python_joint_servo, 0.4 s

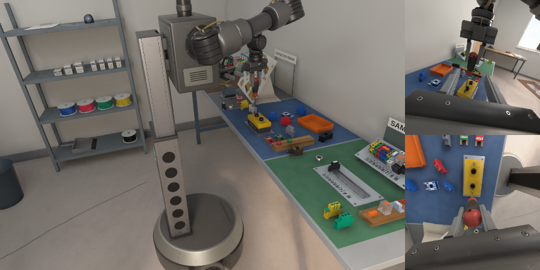R joints 104 -9 -105 103 -69 10 95, 397 54 232, -1 0 -100, -96 -29 1, 32. L joints 37 75 -91 130 15 19 43, 351 186 242, 34 -94 -6, -94 -34 0, 54. Torso joints 823. Base. Camera -192 -1201 698, 19 86 -48, 96 -26 -8
right.servo_j([1.819, -0.162, -1.840, 1.800, -1.209, 0.179, 1.667])
right.gripper.move(0.032)
left.servo_j([0.647, 1.303, -1.588, 2.270, 0.259, 0.339, 0.758])
left.gripper.move(0.054)
torso.move(0.823)
base.move(0.000, 0.000, 0.000)

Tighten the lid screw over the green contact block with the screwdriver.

right.servo_j([1.800, -0.151, -1.827, 1.805, -1.221, 0.161, 2.687])
right.gripper.move(0.000)
left.servo_j([0.649, 1.304, -1.587, 2.271, 0.258, 0.339, 0.761])
